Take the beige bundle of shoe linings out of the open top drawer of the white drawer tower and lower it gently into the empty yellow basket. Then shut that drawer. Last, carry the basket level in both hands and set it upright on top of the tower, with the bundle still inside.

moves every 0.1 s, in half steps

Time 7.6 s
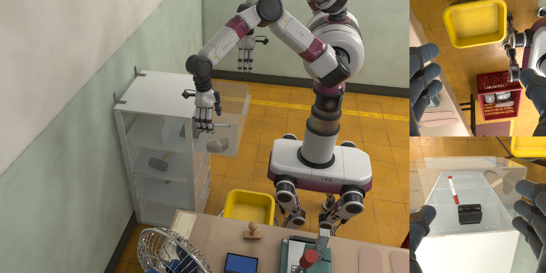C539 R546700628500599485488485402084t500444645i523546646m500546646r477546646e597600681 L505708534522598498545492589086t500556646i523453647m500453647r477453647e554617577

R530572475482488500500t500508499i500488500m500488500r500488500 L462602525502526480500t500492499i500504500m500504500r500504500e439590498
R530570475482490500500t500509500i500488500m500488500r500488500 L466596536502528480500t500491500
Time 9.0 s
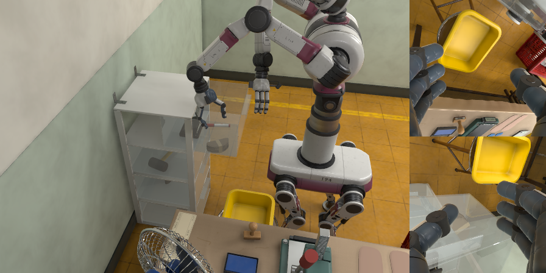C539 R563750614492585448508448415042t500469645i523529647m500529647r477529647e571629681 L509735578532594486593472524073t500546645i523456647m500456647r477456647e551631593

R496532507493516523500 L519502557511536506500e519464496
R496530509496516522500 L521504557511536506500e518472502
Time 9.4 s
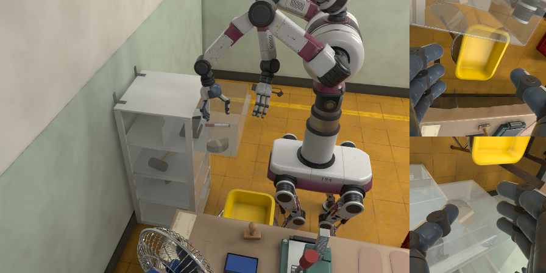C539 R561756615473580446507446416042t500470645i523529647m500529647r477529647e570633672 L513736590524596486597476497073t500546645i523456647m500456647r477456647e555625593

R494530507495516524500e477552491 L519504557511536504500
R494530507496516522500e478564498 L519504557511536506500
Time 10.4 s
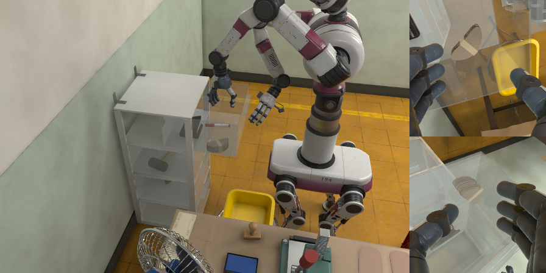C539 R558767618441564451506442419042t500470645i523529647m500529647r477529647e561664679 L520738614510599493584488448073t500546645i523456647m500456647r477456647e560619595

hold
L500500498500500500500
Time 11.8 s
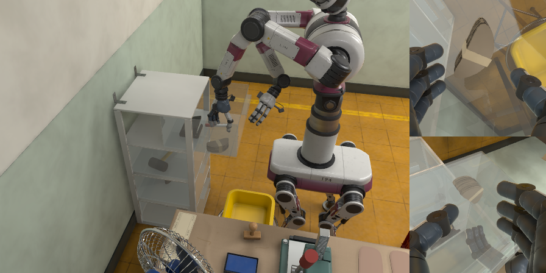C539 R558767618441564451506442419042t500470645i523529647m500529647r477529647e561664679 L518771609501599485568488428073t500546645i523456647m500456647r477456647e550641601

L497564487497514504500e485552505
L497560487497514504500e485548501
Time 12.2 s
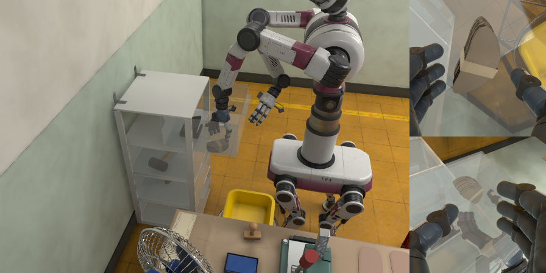C539 R558767618441564451506442419042t500470645i523529647m500529647r477529647e561664679 L517782606498598483561488422073t500546645i523456647m500456647r477456647e547651601

L499518496e499514504
hold
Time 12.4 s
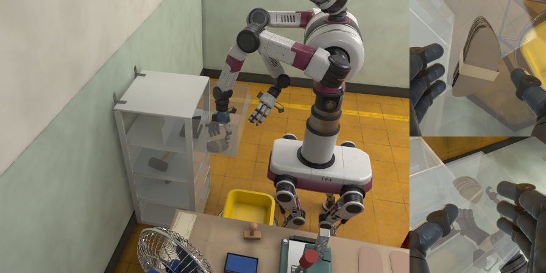C539 R558767618441564451506442419042t500470645i523529647m500529647r477529647e561664679 L517783606497598482561488421073t500546645i523456647m500456647r477456647e547653601

hold
R500500500
hold
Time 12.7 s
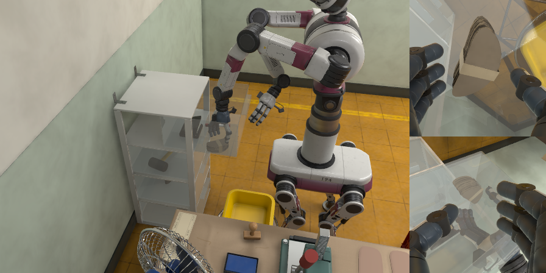C539 R558767618441564451506442419042t500470645i523529647m500529647r477529647e561664679 L517783606497598482561488421073t500546645i523456647m500456647r477456647e547653602

L500508500
L500520500
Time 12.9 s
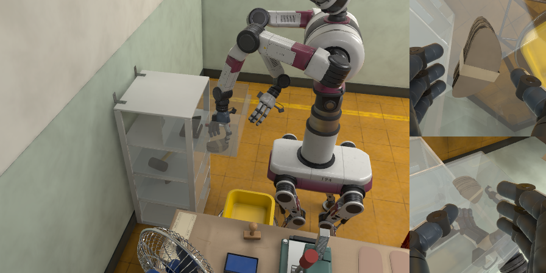C539 R558767618441564451506442419042t500470645i523529647m500529647r477529647e561664679 L517785606497598482561488422073t500546645i523456647m500456647r477456647e547653602

L500532498
L500536498500502500500
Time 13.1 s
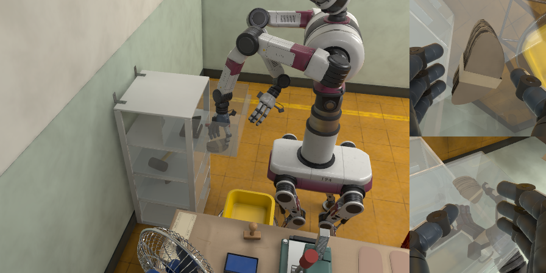C539 R558767618441564451506442419042t500470645i523529647m500529647r477529647e561664679 L517788606497598482561488421073t500546645i523456647m500456647r477456647e546656602

L501534496
L500530498
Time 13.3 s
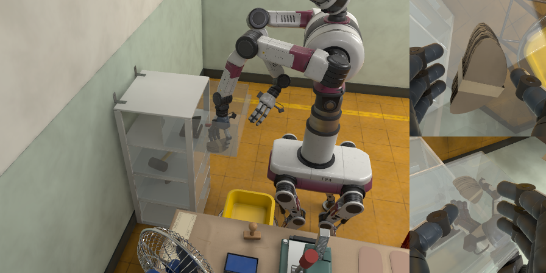C539 R558767618441564451506442419042t500470645i523529647m500529647r477529647e561664679 L517792605497598482560488421073t500546645i523456647m500456647r477456647e546660602

L500520500
hold
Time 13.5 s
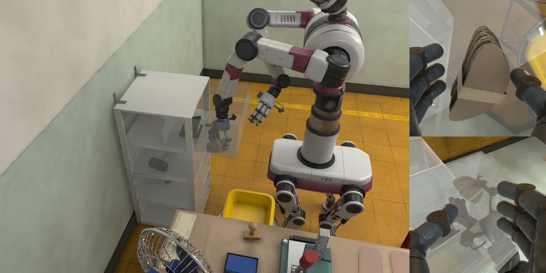C539 R558767618441564451506442419042t500470645i523529647m500529647r477529647e561664679 L517793606497598482560488421073t500546645i523456647m500456647r477456647e545662602

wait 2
Lt500496500i500505500m500505500r500505500
hold
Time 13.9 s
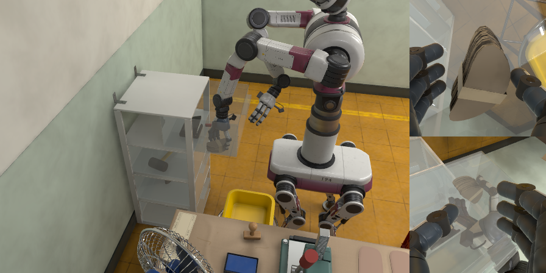C539 R558767618441564451506442419042t500470645i523529647m500529647r477529647e561664679 L517793606497598482560488421072t500546645i523456647m500456647r477456647e546662602

Lt500496500i500505500m500505500r500505500
Lt500496500i500505500m500505500r500505500
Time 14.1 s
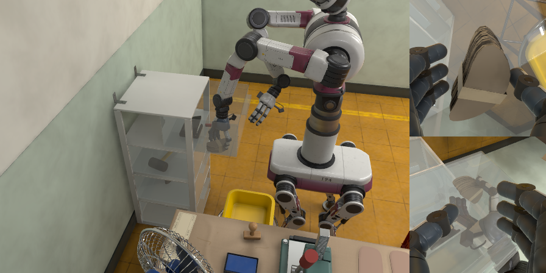C539 R558767618441564451506442419042t500470645i523529647m500529647r477529647e561664679 L517793606497598482560488421066t500544645i523459647m500459647r477459647e546662602

L500500500500500498500t500496500i500505500m500505500r500505500
Lt500495500i500505500m500505500r500505500
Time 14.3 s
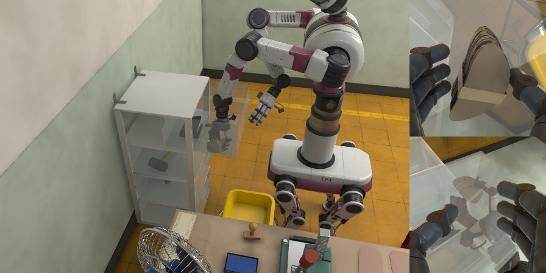C539 R558767618441564451506442419042t500470645i523529647m500529647r477529647e561664679 L517793606497598482560488421061t500541645i523463647m500463647r477463647e545662602

Lt500495500i500505500m500505500r500505500
Lt500495500i500505500m500505500r500505500
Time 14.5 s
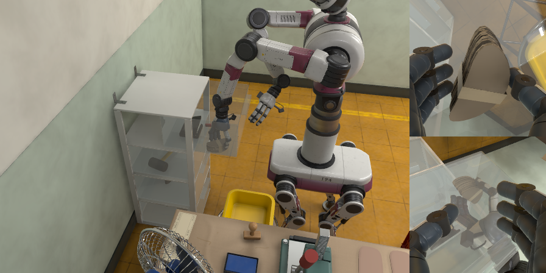C539 R558767618441564451506442419042t500470645i523529647m500529647r477529647e561664679 L517793606498598483560487421056t500539645i523465647m500465647r477465647e545662602

Lt500495500i500505500m500505500r500505500
Lt500495500i500505500m500505500r500505500
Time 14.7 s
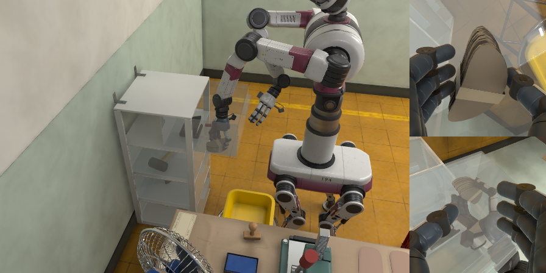C539 R558767618441564451506442419042t500470645i523529647m500529647r477529647e561664679 L517793606498598483560487421051t500537645i523468647m500468647r477468647e545662602

Lt500500499i500505500m500505500r500501500
Li500505500m500505500
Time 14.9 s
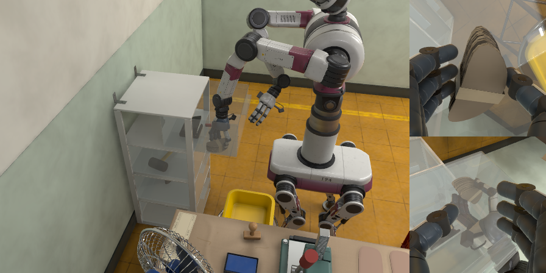C539 R558767618441564451506442419042t500470645i523529647m500529647r477529647e561664679 L517793606498598483560487421047t500536645i523471647m500471647r477468647e545662602

Li500505500m500505500
Li500505500m500505500
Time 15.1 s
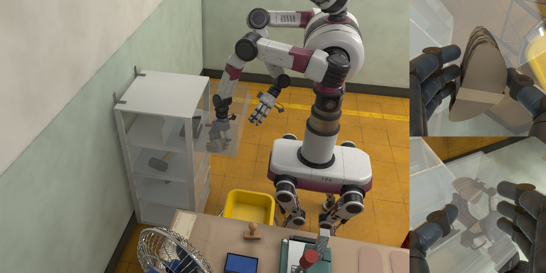C539 R558767618441564451506442419042t500470645i523529647m500529647r477529647e561664679 L517793606498598483560487421045t500537645i523474647m500474647r477468647e545662602

Li500505500m500505500
Li500505500m500501500
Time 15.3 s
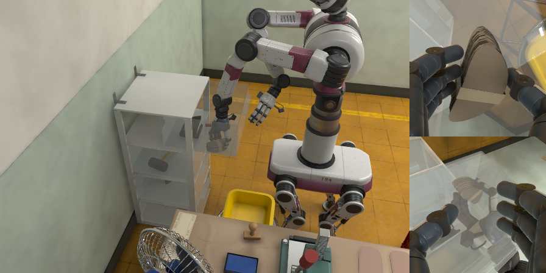C539 R558767618441564451506442419042t500470645i523529647m500529647r477529647e561664679 L517793606498598483560487421044t500537645i523477647m500476647r477468647e545662602

Li500505500
Li500505500
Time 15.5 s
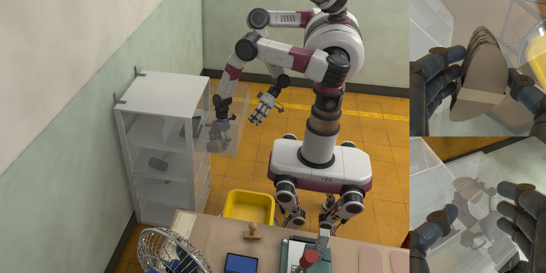C539 R558767618441564451506442419042t500470645i523529647m500529647r477529647e561664679 L517793606498598483560487421045t500538645i523480647m500475647r477468647e545662602

Li500505500
Li500506500
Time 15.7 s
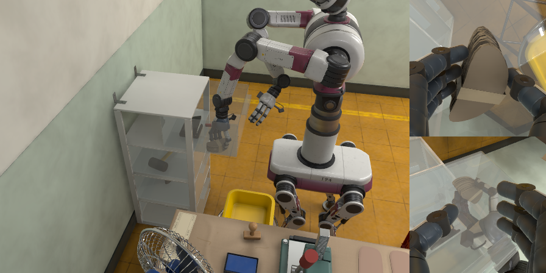C539 R558767618441564451506442419042t500470645i523529647m500529647r477529647e561664679 L517793606498598483560487421045t500538645i523482647m500475647r477468647e545662602

Lt500495500i500502499m500504499r500503500
Lt500489498i500504498m500506498r500506499
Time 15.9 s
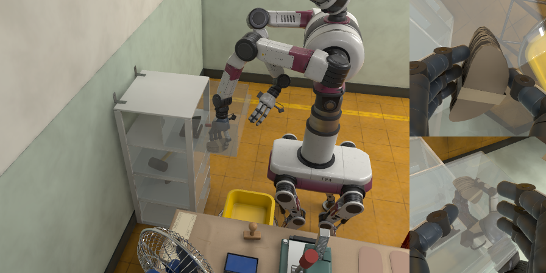C539 R558767618441564451506442419042t500470645i523529647m500529647r477529647e561664679 L517793606498598483560487421043t500537645i523483647m500476647r477469647e545662602

Lt500483497i500506497m500509498r500508498
Li500507497m500508498
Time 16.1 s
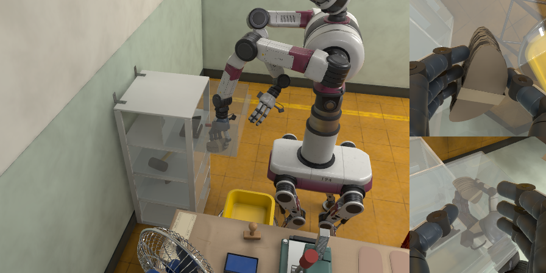C539 R558767618441564451506442419042t500470645i523529647m500529647r477529647e561664679 L517793606498598483560487421040t500535644i523483647m500477647r477471646e545662602

Lt500484497i500509497m500509498r500508498
Lm500509498
Lt500486497r500508499
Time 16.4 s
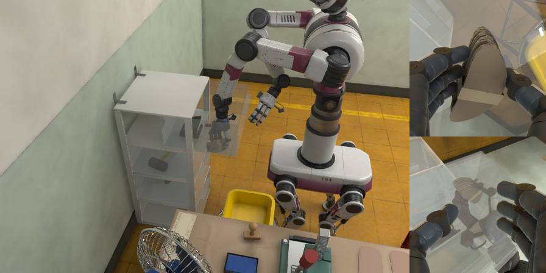C539 R558767618441564451506442419042t500470645i523529647m500529647r477529647e561664679 L517793606498598483560487421038t500534645i523484646m500478647r477472646e545662602

hold
hold
L500482500
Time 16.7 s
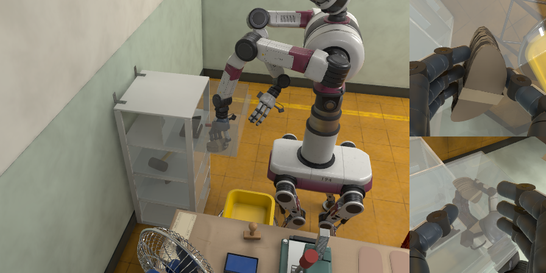C539 R558767618441564451506442419042t500470645i523529647m500529647r477529647e561664679 L517793606498598483560487421038t500534645i523484646m500478647r477472647e545662602

L502462502500498502500
L501446504500496502500
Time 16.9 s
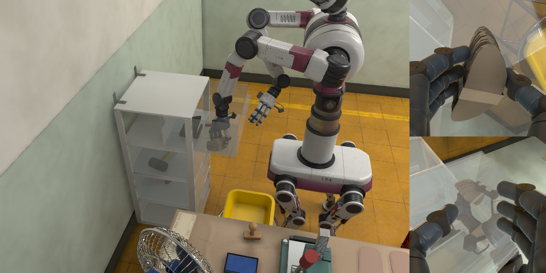C539 R558767618441564451506442419042t500470645i523529647m500529647r477529647e561664679 L517790606497598483560488421037t500534645i523484646m500478647r477472647e546659602

L503438507500494500500
L502428511503490496500
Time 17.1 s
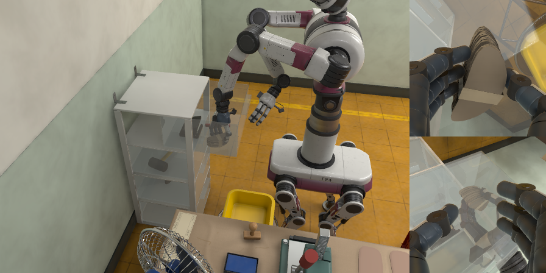C539 R558767618441564450506442419042t500470645i523529647m500529647r477529647e561664679 L518784606497598483562488422037t500534645i523484646m500478647r477472647e547653602

L503418515505484495500
L505414517505482495500
